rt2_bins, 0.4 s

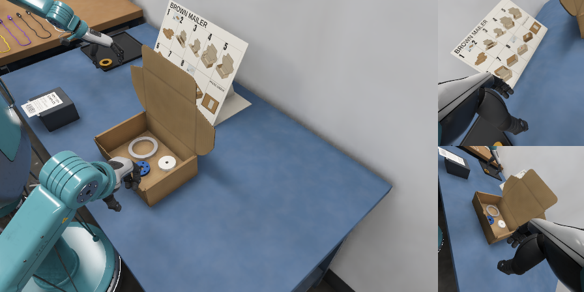R 358 -298 998, 1 0 -100, 64 77 0, 43, tips 15 18 125, 21 76 125, 4 76 125. L 422 397 897, 3 -1 -100, -99 12 -3, 66, tips 16 -6 125, 22 -87 126, 4 -87 126. Base. Camera 390 -754 1597, 26 63 -73, 92 -38 0

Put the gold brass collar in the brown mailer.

0 128 128 128 128 128 128 141 128 128 128 128 128 128 128 128 128 135 200 118 128 128 184 80 128 128 128 128 128 128 128 128 128 128 128 128
